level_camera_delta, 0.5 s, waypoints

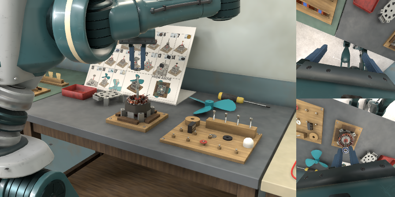R -31 243 1055, 0 100 -1, -100 0 3, 21. L -416 190 1143, 0 100 0, 93 0 -35, 110. Base. Camera 435, 0 32 95, 100 -1 0

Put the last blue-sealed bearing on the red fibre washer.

R500543505500500500496 L500500500
